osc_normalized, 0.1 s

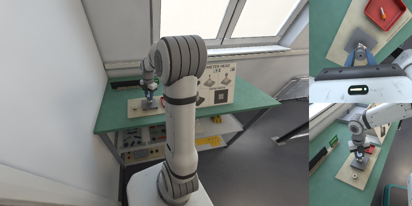R 539 -41 95, -1 0 -100, -87 -50 1, 34. Camera 1 121 560, 68 -26 -68, -35 -94 0

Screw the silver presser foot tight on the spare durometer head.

[0.000, 0.000, 0.000, 0.000, 0.000, -0.298, 0.99]
